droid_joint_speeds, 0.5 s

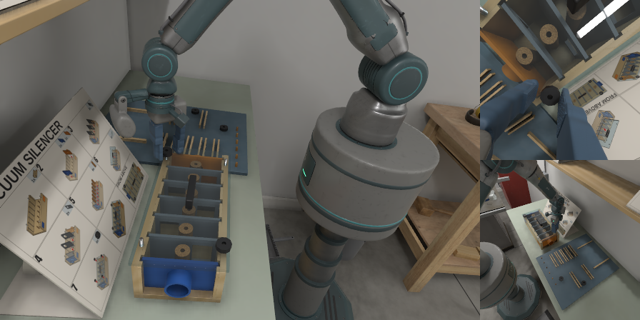R joints -17 43 99 -1 37 64, 575 169 129, 0 -1 -100, 72 69 0, 38. Torso joints 320. Base. Camera 353 820 621, 2 -81 -58, -98 -12 14

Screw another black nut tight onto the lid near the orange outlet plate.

[-0.03, -0.05, 0.11, 0.00, -0.06, -2.17, 0.57, 0.000, 0.000, 0.000, 0.000]
